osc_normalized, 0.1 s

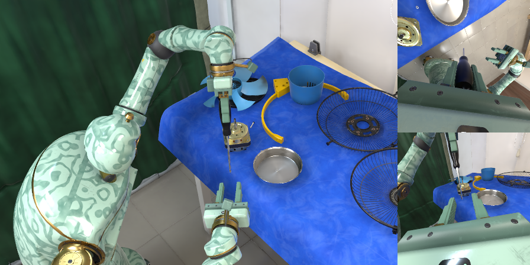R 570 29 154, -2 100 -7, 99 3 11, 36. L 547 212 247, 5 -44 -89, 10 -89 45, 29. Camera 741 -851 1253, -18 69 -70, 98 14 -12

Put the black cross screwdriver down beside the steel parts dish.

[0.000, 0.000, 0.000, 0.000, 0.000, 0.000, 0.34, 0.016, -0.051, -0.024, -0.108, -0.012, 0.001, 1.00]
